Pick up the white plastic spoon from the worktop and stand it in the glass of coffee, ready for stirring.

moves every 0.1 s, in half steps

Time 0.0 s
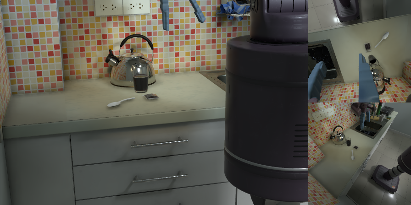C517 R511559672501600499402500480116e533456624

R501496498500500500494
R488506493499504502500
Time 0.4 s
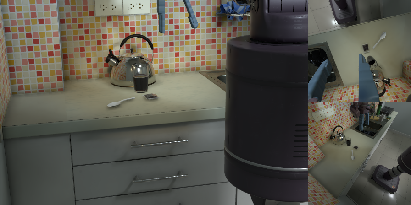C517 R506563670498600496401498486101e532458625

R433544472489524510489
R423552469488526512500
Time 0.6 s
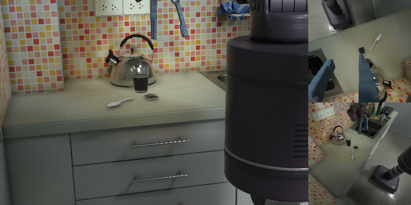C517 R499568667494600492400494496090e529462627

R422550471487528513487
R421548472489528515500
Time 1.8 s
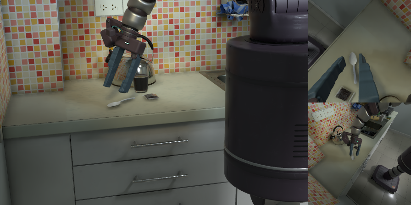C517 R456608652460591485419473552053e516494631

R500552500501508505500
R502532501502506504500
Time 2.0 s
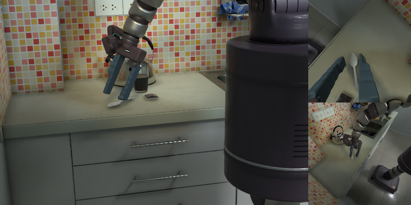C517 R456613652459590486420472554053e516499631

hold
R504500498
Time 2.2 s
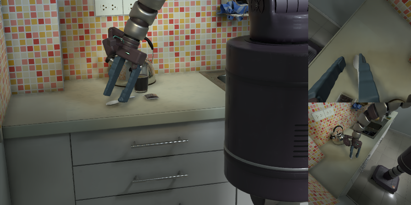C517 R456614652458590487421471554053e516501631

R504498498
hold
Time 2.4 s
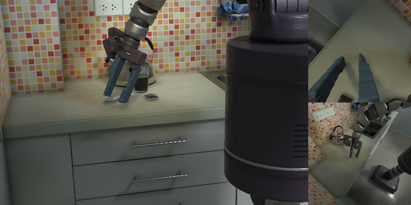C517 R456614652458590487421471554053e516501631

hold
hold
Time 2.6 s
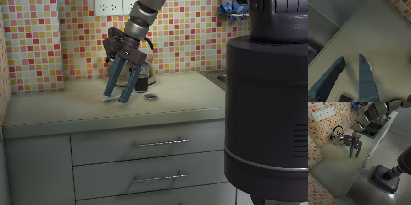C517 R456614652458590487421471554053e516501631

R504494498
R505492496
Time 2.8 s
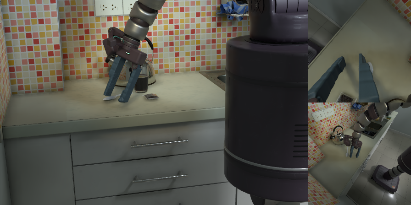C517 R456614652458590487421471554053e516500631

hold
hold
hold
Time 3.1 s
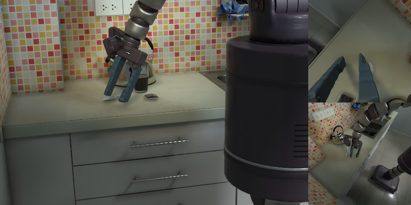C517 R456614652458590487421471554053e516500631

R495484520501502503500
R487474546500506504500
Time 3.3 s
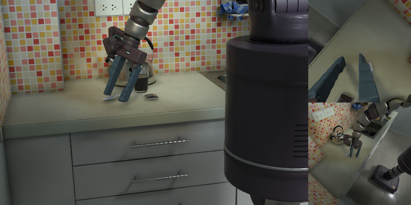C517 R456613654458590488421470554053e516500632

R482478566499508506500
R477488579502510508500
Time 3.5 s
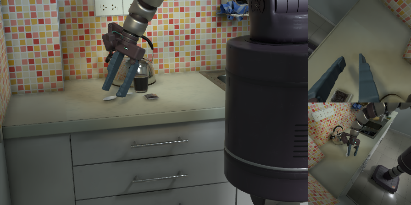C517 R454611661457589488423470557053e517503635

R479500567502510508500
R486510547502508508500
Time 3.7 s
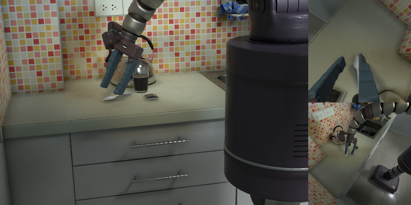C517 R452611667455589489425469559053e518509638

R493508524
hold
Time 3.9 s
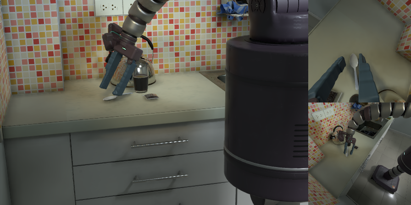C517 R450613671453588490427468560053e518513639

hold
R502494501
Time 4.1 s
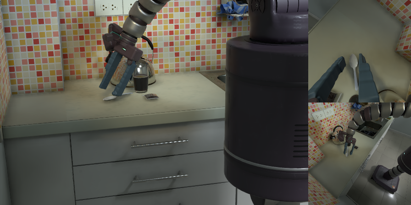C517 R450613672452587491427467560053e519513639

hold
hold
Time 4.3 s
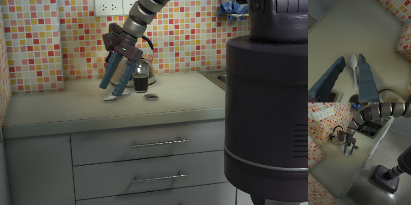C517 R450613672452587491428467560053e519513639

R501508503500502500495
R501518505
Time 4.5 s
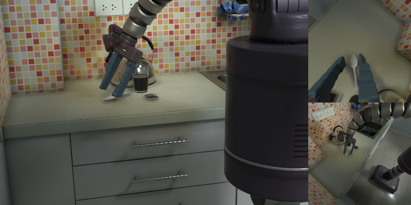C517 R450615672453588491428467561049e518514639

R501520503
R501512503502502501497
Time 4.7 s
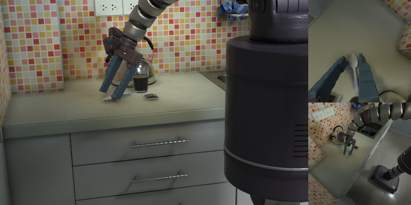C517 R450617673452588491428467561045e518517639

R501508498
R501506498502500501493
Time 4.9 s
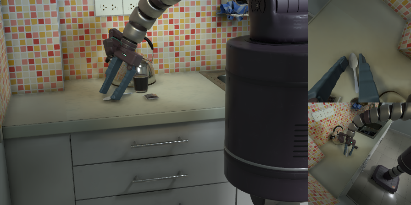C517 R450618673452587491428467561042e518518639

R503504499
R504502498500500500492
